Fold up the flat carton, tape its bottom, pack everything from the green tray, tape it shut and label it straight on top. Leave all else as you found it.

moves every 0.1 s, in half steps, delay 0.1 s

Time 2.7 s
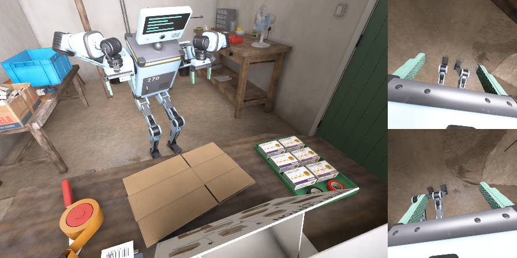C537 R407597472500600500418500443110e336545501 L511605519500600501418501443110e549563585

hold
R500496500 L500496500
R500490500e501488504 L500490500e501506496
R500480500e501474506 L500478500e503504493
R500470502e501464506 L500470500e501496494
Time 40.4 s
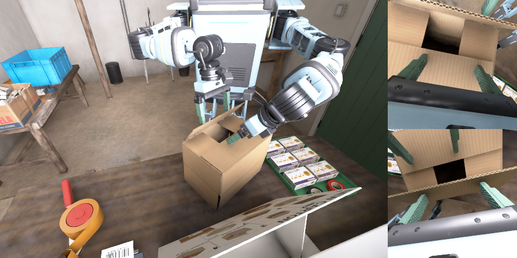C537 R520584379515598484424500435110e454537439 L538595370462581545576500565099e609540403

R520564476491502494500
R511564484491500494500e501532506
R503544493493500497500
hold
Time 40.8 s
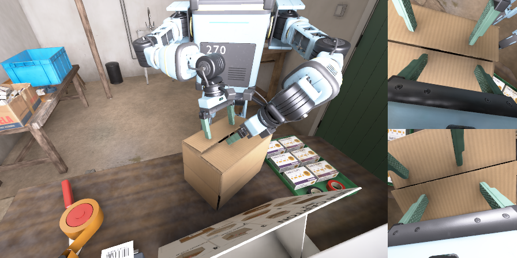C537 R523595376519596478424500435110e455543439 L538595370462581545576500565099e609540403

hold
R500472498 L500470498
R500434498 L500432498
R499408496 L502408498e511448496
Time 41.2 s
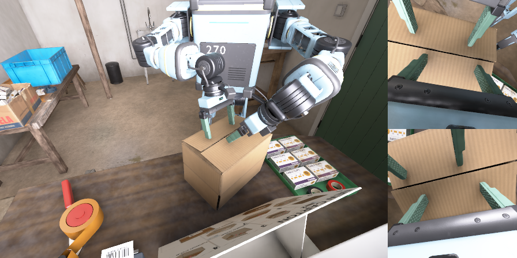C537 R523588376519596478424500435110e455539438 L538588370462581544576500565099e610537403

R500408500 L500408502
R500410500 L500410500
R500420500 L502420498
R498454500e502470500 L502454500
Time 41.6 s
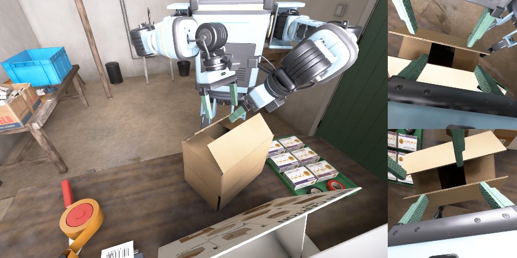C537 R523569376519596478424499435110e456530438 L538569370462581544576500565099e611528402

R500486500e498484500
hold
L500502498
B501499501
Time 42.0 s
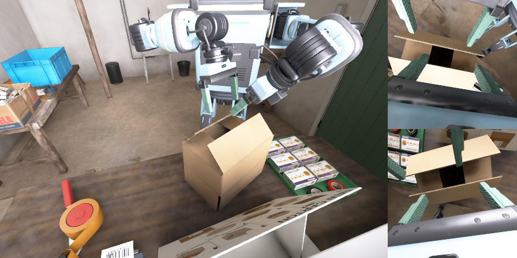C537 R523567376518596478424499435110e455528437 L538567370462581545576500565099e611527402

B504496507
R498502500 B511490517
B519483529
B527477540
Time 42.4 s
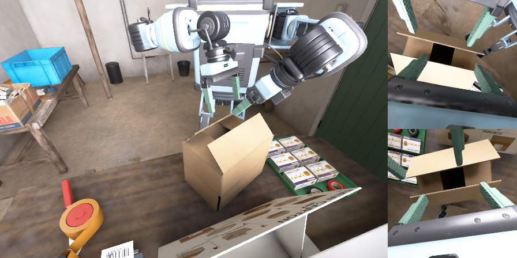C537 R525567372519596478427499431110e454528430 L540566367459581543573501568099e611527402

B532472549
B536470554
B537469556
B537469555
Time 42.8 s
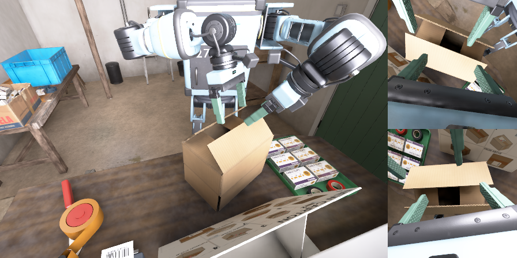C537 R529567358523596482439499421110e451528405 L546567356453581536561500579099e611527402

B534471552
B530475545
B523480535
B515487524
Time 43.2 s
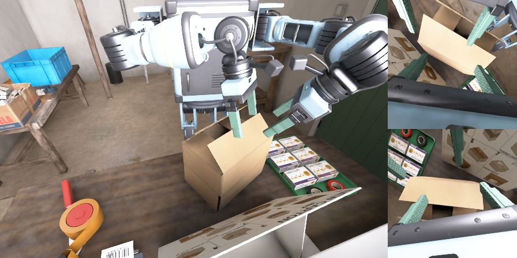C537 R536568346525596485450500413110e452528382 L552567346449581529550500587099e611527401

B507494512
hold
hold
hold
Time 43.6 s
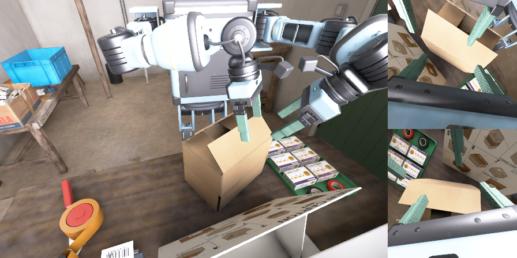C537 R538567345525596486452499412110e453528379 L554567346448581528548500588099e611527401

hold
hold
hold
hold
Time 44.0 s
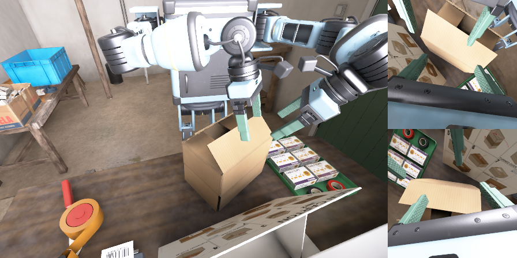C537 R537567345525596486452499412110e453528379 L554567345448581528548500588099e611527401

R447502492500532490492
R392506481502566481483
R365512478507582476500
R368516484513582473490e370526532
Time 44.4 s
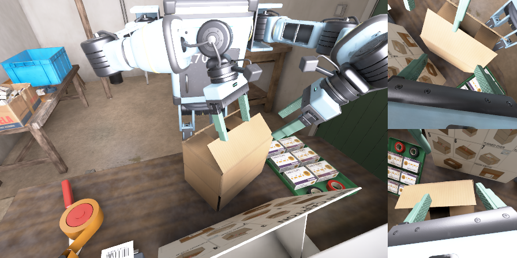C537 R519569342528593477422508437093e433532381 L554567345448581528548500588099e611527401

R373522489517582472500e378526543
R374528491519582474491e388526551
R374536493524584475500e397526555
R374542495525584474492e408524559
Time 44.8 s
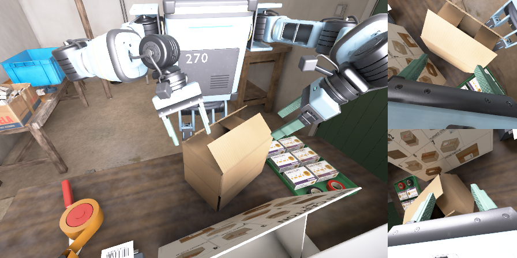C537 R492574340531591471405531496076e408538392 L554567345448581528548500588099e611527401

R375546498528584476500
R376546500528582478492
R376554502528582478500
R378554502529582480495
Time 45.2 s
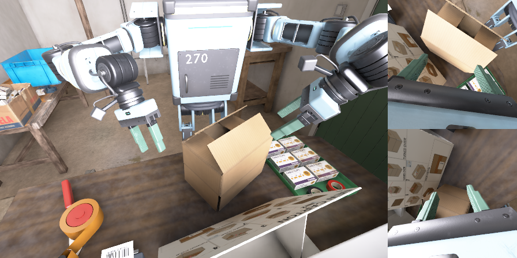C537 R465585340529591471429541557060e392542406 L554567345448581528548500588099e611527401

R380556502527582482500
R380558504527582484500e458496555
R381560506525580485500e463494550
R380560504524580485500e469496547
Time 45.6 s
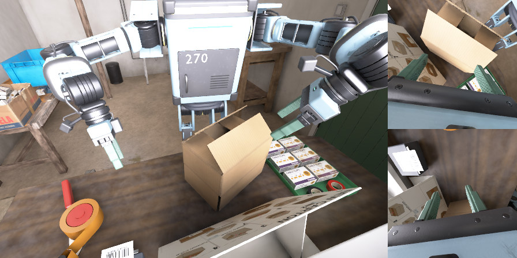C537 R436599341524594474489529595055e382542418 L554567345448581528548500588099e611527401

R381564506522578485500
R382558501520576486500
R384562503520576486500
R388560502515574485500
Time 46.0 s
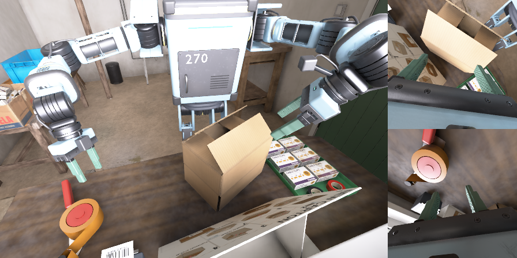C537 R414610342520595476540515591055e378543426 L554567345448581528548500588099e611527401

R400552500511566485500
R414544499510556488500
R428538498506546491500
R440532498504536491500
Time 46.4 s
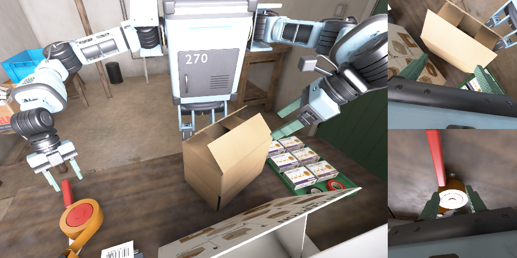C537 R395620341519595474575503566055e377544428 L554567345448581528548500588099e611527401

R463518497503522495500
R487506498
hold
hold
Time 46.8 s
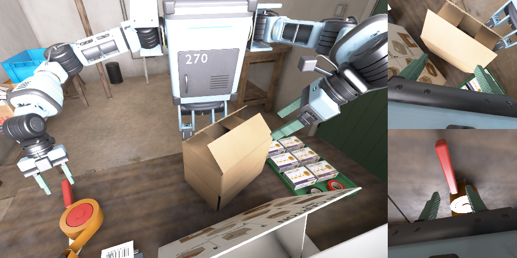C537 R390623341519595474581500558055e378545428 L554567345448581528548500588099e611527401

hold
R509534486
R517566472e529534462
R519576472500498500500e534538458
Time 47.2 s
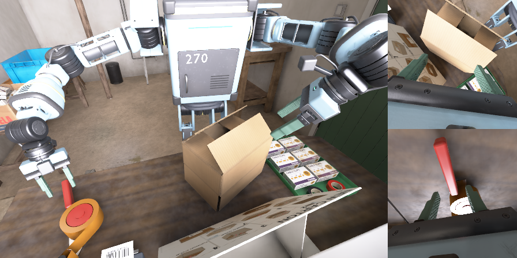C537 R392630338519595474581500559055e381549424 L554567346448581528548500588099e611527401

R515562474
R513554483
R510546488498500500460
R505526493498500500460
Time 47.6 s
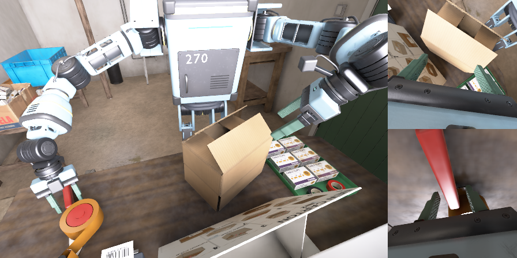C537 R394642334519594474581500559047e387556418 L554567345448581528548500588099e611527401

R502510498500500500460
R500500500500500500468
hold
R500500500
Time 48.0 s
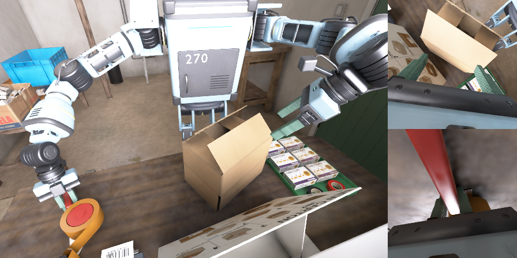C537 R395643334519594473581500559022e388557417 L554567345448581528548500588099e611527401

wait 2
R500494500
R500466498
R505432495498498500500
R525410485490482502500
R548406476481462506500
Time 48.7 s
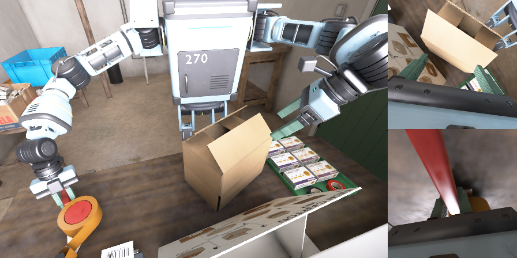C537 R395634333518595473579502561022e384552419 L554567345448581528548500588099e611527401

R570404463474444511500
R583404457468434515500
R593406453465428517500e505478485
R595406453463426518500e510480478
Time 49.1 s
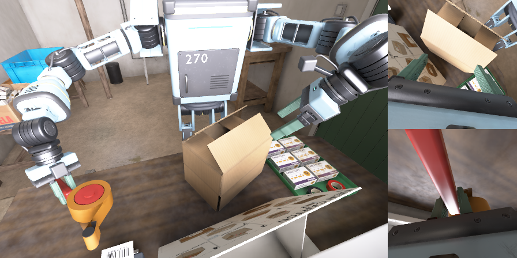C537 R411614325522591464545523586022e383547418 L554567345448581528548500588099e611527401

R596406452461424518500e513486475
R597414456459426520500e517492472
R601410455457426521500e522492469
R602408459455426521500e526490466
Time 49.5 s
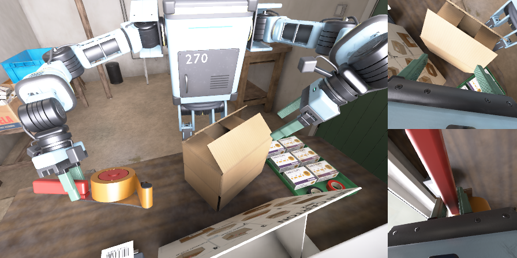C537 R434592314532581452481556581022e387544412 L554567345448581528548500588099e611527401

R603410463453424522500
R605412467453426522500
R606410471451428522500
R607412474449430522500
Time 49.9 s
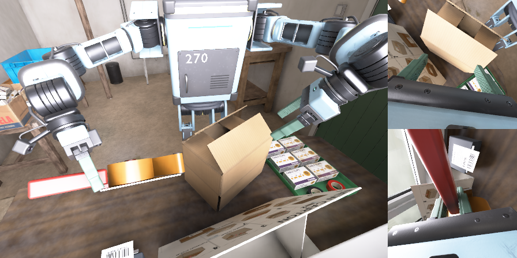C537 R454576307545572447439568541022e395543403 L554567345448581528548500588099e611527401

R608410478445430523500
R609412484445432521500e545486460
R610410490443436520500e547484462
R611412492441440520500e553486461
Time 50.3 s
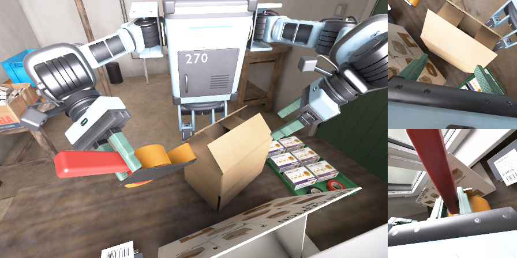C537 R477557303561559447423559477022e405540395 L554567345448581528548500588099e611527401

R612412498441444520500e560488462
R612418500440448518500e562488463
R613418504440452514500e565486467
R609424505440458514500
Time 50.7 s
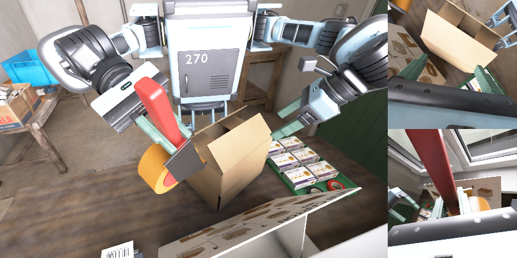C537 R504537302576544452439521423022e418537387 L554567345448581528548500588099e611527401

R601432504445466513500
R589448505455474511500
R576458503463480507500
R562466502471486506500
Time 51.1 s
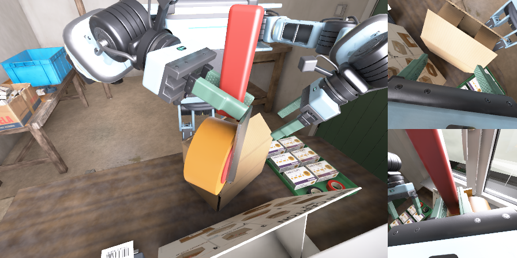C537 R522526303582535455455489411022e432535382 L554567345448581528548500588099e611527401

R535480501482494504500
hold
R498498500
hold
